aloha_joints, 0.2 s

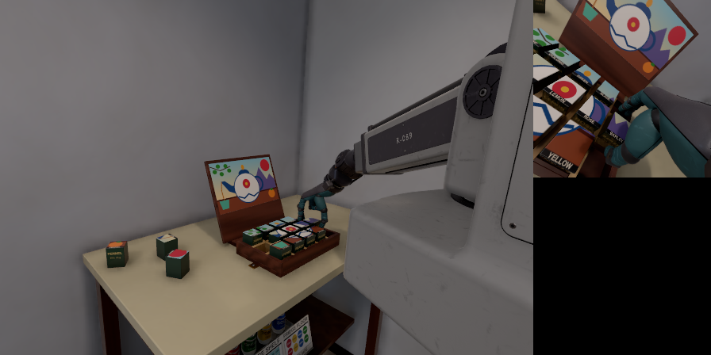R joints 13 71 36 30 -44 -53, 622 -54 52, 0 0 -100, 92 38 0, 65, tips 15 7 122, 24 88 123, 7 88 123, -8 31 77, -18 32 69. Torso joints 690. Base. Camera -142 427 390, 90 -38 -22, -38 -92 4
[0.229, 1.242, 0.036, 0.529, -0.768, -0.916, 0.70, 0.015, 0.007, 0.122, 0.024, 0.088, 0.123, 0.007, 0.088, 0.123, -0.008, 0.031, 0.077, -0.018, 0.032, 0.069, 0.690, 0.000, 0.000, 0.000]

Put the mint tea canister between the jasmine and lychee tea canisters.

[0.228, 1.250, 0.035, 0.524, -0.774, -0.909, 0.70, 0.015, 0.008, 0.122, 0.024, 0.087, 0.123, 0.007, 0.088, 0.123, -0.008, 0.032, 0.078, -0.018, 0.032, 0.071, 0.690, 0.000, 0.000, 0.000]
